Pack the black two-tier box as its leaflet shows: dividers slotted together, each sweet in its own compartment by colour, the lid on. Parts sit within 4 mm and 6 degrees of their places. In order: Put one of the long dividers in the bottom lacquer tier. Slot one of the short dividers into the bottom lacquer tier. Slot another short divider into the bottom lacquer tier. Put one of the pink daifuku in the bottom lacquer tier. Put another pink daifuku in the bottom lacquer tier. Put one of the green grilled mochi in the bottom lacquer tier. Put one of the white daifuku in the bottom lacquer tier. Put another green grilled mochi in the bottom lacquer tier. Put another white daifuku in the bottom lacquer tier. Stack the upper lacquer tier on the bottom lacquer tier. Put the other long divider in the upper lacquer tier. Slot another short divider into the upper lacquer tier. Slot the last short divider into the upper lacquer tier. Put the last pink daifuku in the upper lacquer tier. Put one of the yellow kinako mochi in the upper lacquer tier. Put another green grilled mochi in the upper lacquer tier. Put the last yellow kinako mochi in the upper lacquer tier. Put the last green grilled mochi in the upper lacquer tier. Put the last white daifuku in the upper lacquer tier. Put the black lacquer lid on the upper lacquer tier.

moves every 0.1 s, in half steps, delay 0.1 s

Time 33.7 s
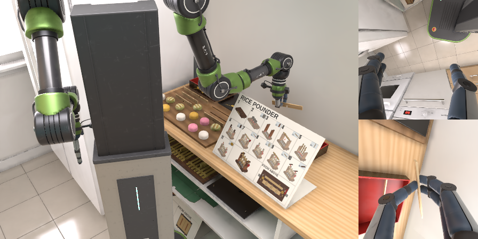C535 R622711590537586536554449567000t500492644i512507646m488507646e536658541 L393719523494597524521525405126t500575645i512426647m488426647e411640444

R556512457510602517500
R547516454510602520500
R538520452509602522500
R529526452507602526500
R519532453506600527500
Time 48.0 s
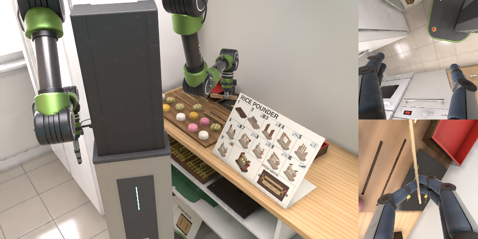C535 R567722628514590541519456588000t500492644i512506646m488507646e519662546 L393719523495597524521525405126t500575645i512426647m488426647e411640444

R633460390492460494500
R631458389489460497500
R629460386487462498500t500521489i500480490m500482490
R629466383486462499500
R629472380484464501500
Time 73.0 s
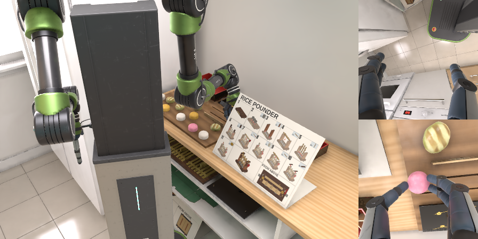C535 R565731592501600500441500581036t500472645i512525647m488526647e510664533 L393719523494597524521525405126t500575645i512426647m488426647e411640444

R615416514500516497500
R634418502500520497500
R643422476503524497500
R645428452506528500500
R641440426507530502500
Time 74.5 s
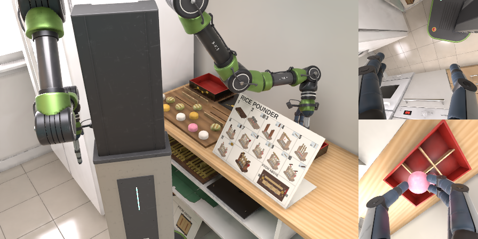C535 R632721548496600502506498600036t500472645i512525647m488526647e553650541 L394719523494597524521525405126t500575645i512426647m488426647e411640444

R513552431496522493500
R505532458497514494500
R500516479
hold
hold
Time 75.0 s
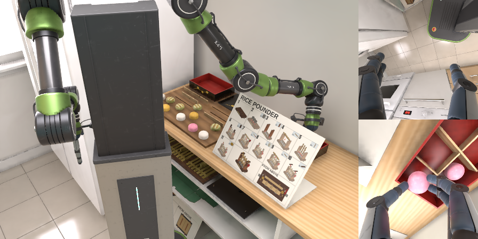C535 R635730537499600500518500598036t500472645i512525647m488526647e559647537 L393719522494597524521525405126t500575645i512426647m488426647e411640445

hold
R497510500500500497500
R496520498
R496532498
R496536498
R499534499
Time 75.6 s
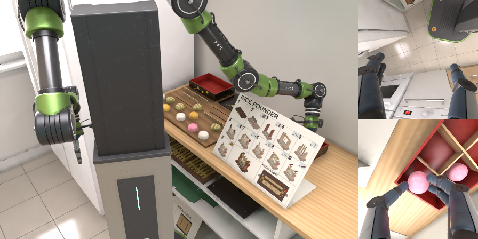C535 R635733537501600500518500598036t500472645i512525647m488526647e560647537 L393719522494597524521525405126t500575645i512426647m488426647e411640444

R497530500t500504499i500496499m500496499
R497520500t500501500i500499500m500499500
Rt500499500i500501500m500501500
Rt500498500i500502500m500502500
Rt500498500i500502500m500502500
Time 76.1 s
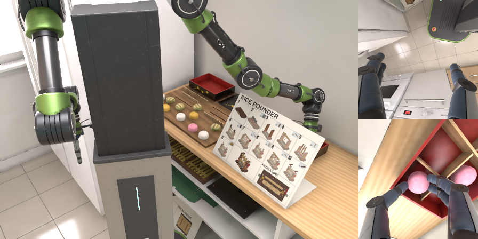C535 R635738537501600500518500598038t500471645i512526647m488527647e562645538 L393719523494597524521525405126t500575645i512426647m488426647e411640445

hold
Ri500503500
Rm500501500
hold
hold
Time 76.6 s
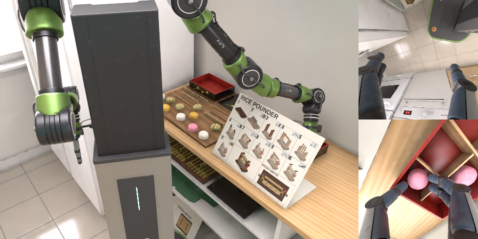C535 R635738537501600500518500598042t500470645i512529647m488529647e562645538 L393719522494597524521525405126t500575645i512426647m488426647e411640444

hold
hold
R497488500
R499478499t500496500i500504500m500504500
R499458499t500494500i500506500m500507500
R498438504t500494500i500506500m500506500
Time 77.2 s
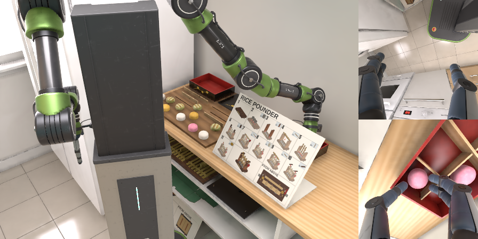C535 R635737537501600500518500598043t500469645i512530647m488530647e561645537 L393719523494597524521525405126t500575645i512426647m488426647e411640445

R493416528500490503500
R483400556500480506500
R467400589500466508500
R454408612500458508500
R436424629500452506500
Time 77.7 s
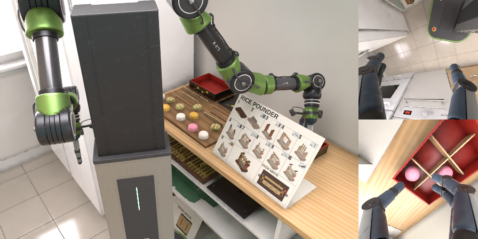C535 R633720546498600500507500600055t500463645i512535647m488535647e552651540 L393719522494597524521525405126t500575645i512426647m488426647e411640444

R421438634500448503500
R404454633499446501500
R392468628499446499500
R382482620499446499500
R374496612497448497500
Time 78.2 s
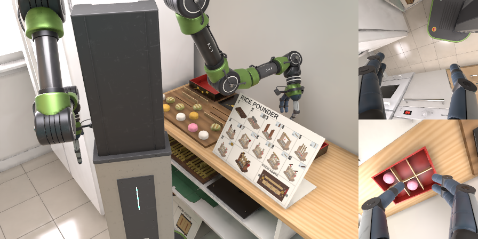C535 R616710572498600498472501596055t500463645i512535647m488535647e537657545 L393719523494597524521525405126t500575645i512426647m488426647e411640444

R365510601496450498500
R360520592494454497500
R353532577493454498500
R350540564494454500500
R345550541497454500500
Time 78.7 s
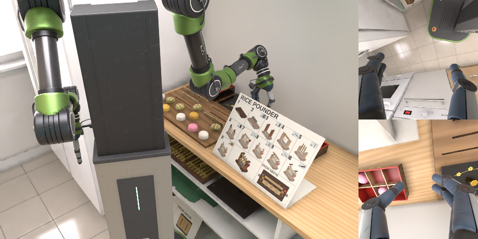C535 R589713591501600493442506581055t500463645i512535647m488535647e520662543 L393719523494597524521525405126t500575645i512426647m488426647e411640444

R343556521499452499500
R344562498501452499500
R348564481504452502500
R358564469507454502500
R373560464507458502500
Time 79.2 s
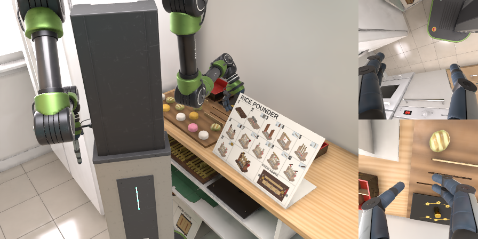C535 R562723594504600493421508561055t500463645i512535647m488535647e508664531 L393719523494597524521525405126t500575645i512426647m488426647e411640444

R398552468506464500500
R425540474504474502500
R454526482504484502500
hold
R492506497
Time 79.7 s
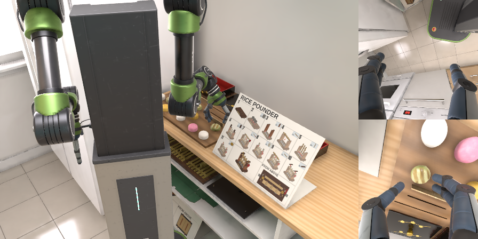C535 R542733588505600498409506541055t500463645i512535647m488535647e503664514 L393719522495597524521525405126t500575645i512426647m488426647e411640444

hold
hold
hold
R500516497499498501500
R500530497
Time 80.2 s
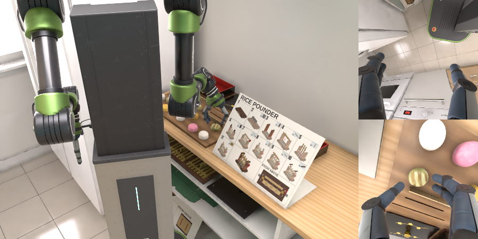C535 R542734588505600498408505540055t500463645i512535647m488535647e503664514 L393719523495597524521525405126t500575645i512426647m488426647e411640444

R500538497
R500538497
R500526497
hold
hold
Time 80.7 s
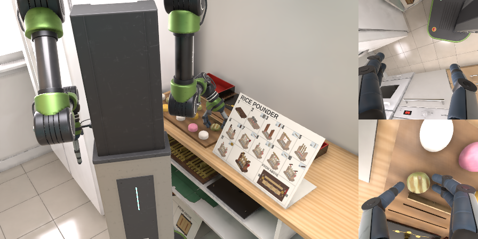C535 R542740587504600498408505539055t500463645i512535647m488535647e503664515 L393719523495597524521525405126t500575645i512426647m488426647e411640444

Rt500504500i500496500m500496500
Rt500505500i500495500m500495500
Ri500495500m500495500
Rt500505500i500495500m500495500
Rt500505500i500495500m500495500
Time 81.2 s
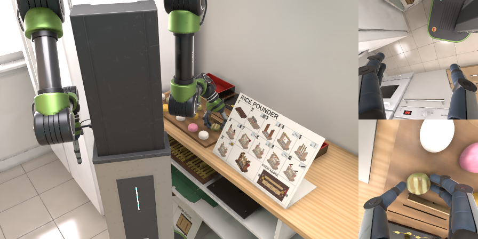C535 R542740587505600498408505539046t500468645i512531647m488531647e503664515 L393719523495597524521525405126t500575645i512426647m488426647e411640444

Rt500501500i500495500m500495500
Rt500499500i500498500m500500499
Rt500503499i500498499m500497499
Rt500508499i500496499m500496499
Rt500508498
Rm500495499
Rt500506499i500495499m500494499
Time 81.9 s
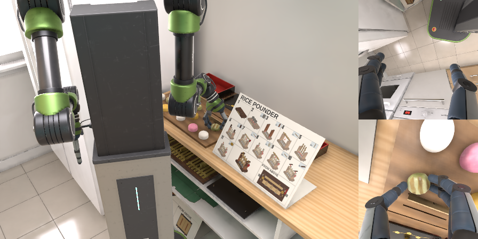C535 R542740587505600498408505539040t500471645i512528647m488529646e503664515 L393719523495597524521525405126t500575645i512426647m488426647e411640444

hold
hold
R500490500t500506499i500495499
R500478500
R506458503500502500500
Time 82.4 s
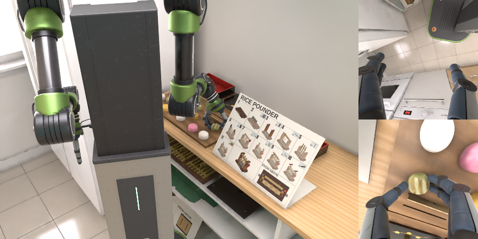C535 R542740587505600498408505539038t500472645i512527646m488528646e503664515 L393719523495597524521525405126t500575645i512426647m488426647e411640444

R515442508500508500500
R546428521501520501500
R578422532503532503500
R611422539505544506500i500495499m500494499
R633426542507550507500
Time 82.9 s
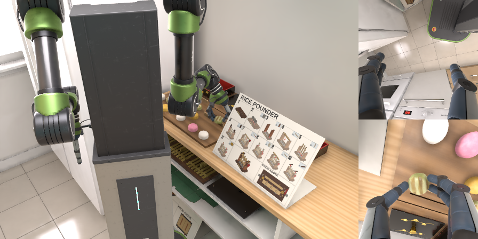C535 R547729590504600498412504547037t500473645i512526646m488527646e503664518 L393719522495597524521525405126t500575645i512426647m488426647e411640444

R648432535508554509500
R656436526511554509500
R661442513511556509500
R663450498514556509500
R665462482514558509500
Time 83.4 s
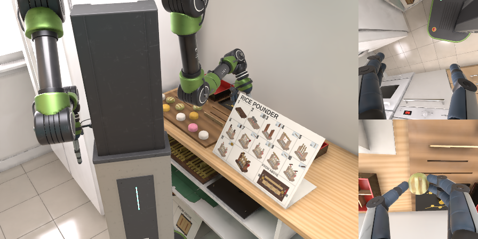C535 R578715597497600505437494577036t500473645i512525646m488526646e519662541 L393719523495597524521525405126t500575645i512426647m488426647e411640444

R663476468514560509500
R661496454514564509500t500506499
R653518442512566508500
R639544433513568505500
R624566428511566503500
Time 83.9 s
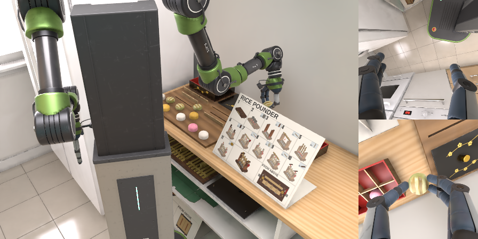C535 R607713592494599516471483594035t500473645i512525646m488526646e537656548 L393719523495597524521525405126t500575645i512426647m488426647e411640444

R597576428511562501500
R574574433509554498500
R551562446507542496500
R533546459506530495500
R517528474504518496500
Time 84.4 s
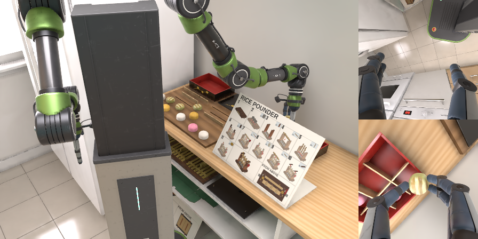C535 R628728578501597524512476596035t500473645i512525646m488526646e554649547 L394719523494597524521525405126t500575645i512426647m488426647e411640445

R508514488
hold
hold
hold
hold
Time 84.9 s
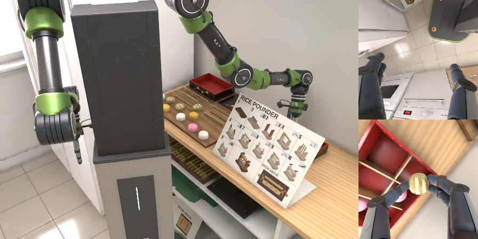C535 R630731576504597526517474595035t500473645i512525646m488526646e555648546 L393719523494597524521525405126t500575645i512426647m488426647e411640445

R494508497
R493520495
R493530495
R494534497
R496534498
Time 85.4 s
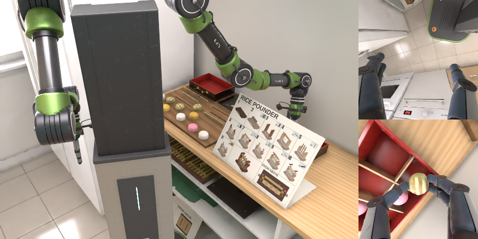C535 R630735576504597526517474595035t500473645i512525646m488526646e555648546 L393719523494597524521525405126t500575645i512426647m488426647e411640444

R496528498t500504499m500496499
R499518499t500501500i500499500m500499500
Rt500499500i500501500m500501500
Rt500498500i500502500m500502500
Rt500498500i500502500m500502500
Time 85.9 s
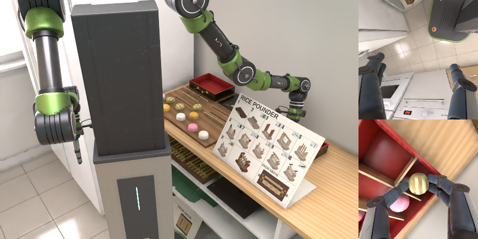C535 R630739576504597526517474595038t500472645i512526647m488527647e557646547 L393719523494597524521525405126t500575645i512426647m488426647e411640445

hold
Ri500501500
hold
hold
R497492500
R497488500
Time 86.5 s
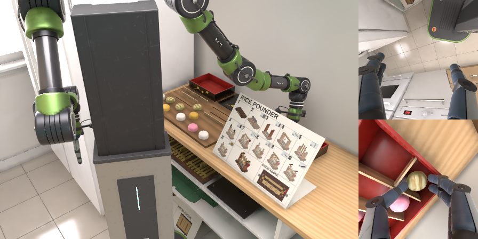C535 R630739576504597526517474595040t500471645i512528647m488528647e557646547 L393719523494597524521525405126t500575645i512426647m488426647e411640444

R497482500i500501500
R499478499
R499470499
R499460499t500496500i500505500m500504500
R499450501t500487500i500513500m500513500
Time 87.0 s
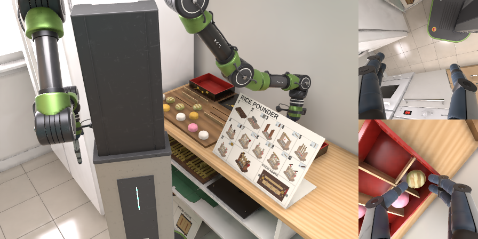C535 R629735576504597526517474595041t500471645i512528647m488528647e555648546 L393719523494597524521525405126t500575645i512426647m488426647e411640444

R499442501500498500500t500479500i500520500m500521500
R498450507499488501500t500476500i500524500m500524500
R498466513497478500500i500517500
R496484520496470501500
R496498525496466498500
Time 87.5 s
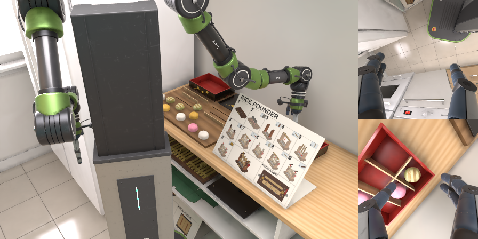C535 R629726577503597525510475596092t500445645i512554647m488554647e553649546 L393719523494597524521525405126t500575645i512426647m488426647e411640444

R494506527494464500500
R496510525496464498500
R495510521497468500500
R495510518497472500500
R495508515497476500500
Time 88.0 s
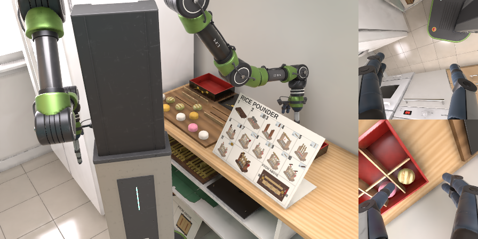C535 R629728582497598522486478596095t500443645i512555647m488556647e553648549 L393719523494597524521525405126t500575645i512426647m488426647e411640444

R495506513499480499500
R497504508499484499500
R495504507499488499500
hold
R497500503500496500500
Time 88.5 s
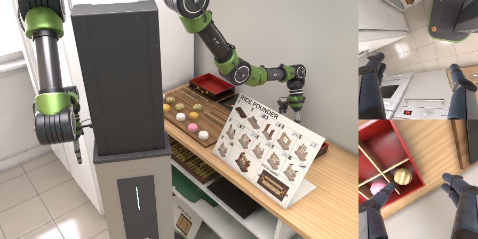C535 R628729584495598520476479595095t500443645i512555647m488556647e553648550 L393719523494597524521525405126t500575645i512426647m488426647e411640444

hold
hold
R499498499
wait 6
R497508497
R497518497
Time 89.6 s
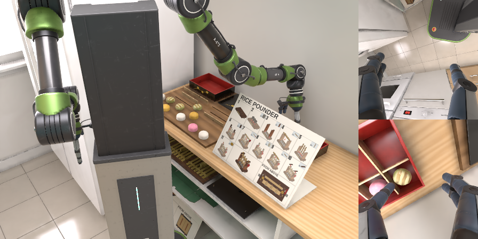C535 R628730584494598520475479594095t500443645i512555647m488556647e554648551 L393719523494597524521525405126t500575645i512426647m488426647e411640444

R497526497501498499500
R499526499
R499524499
R497520500
R497514500
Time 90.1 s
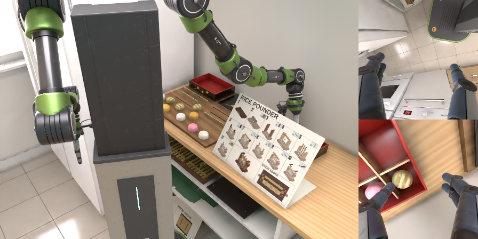C535 R628735584495598521474479594095t500443645i512555647m488556647e555647551 L393719523494597524521525405126t500575645i512426647m488426647e411640444

R497508500
R497504500
R497500503
hold
R497498503
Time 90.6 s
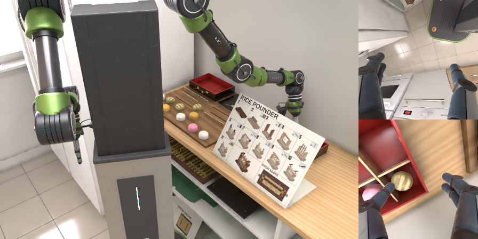C535 R628736584495598521474479594096t500443645i512555647m488556647e556646552 L393719523494597524521525405126t500575645i512426647m488426647e411640444

R497498503
R497498503
R497498503
hold
R497494500
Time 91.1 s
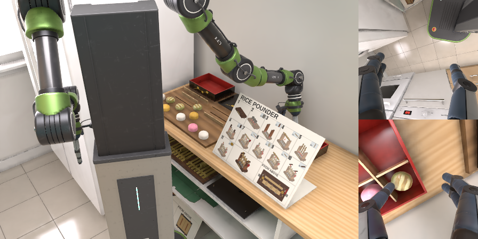C535 R628736585495598521474479594096t500443645i512555647m488556647e556646552 L393719523494597524521525405126t500575645i512426647m488426647e411640444

R499488499
R499480499
R497472500
R497466500
R497464500
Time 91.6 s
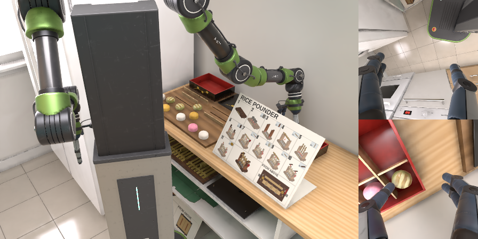C535 R628733585495598521474479594096t500443645i512555647m488556647e554647551 L393719523494597524521525405126t500575645i512426647m488426647e411640444

R499472499
hold
R499492499
hold
hold
R497488500t500505500i500497500m500496500
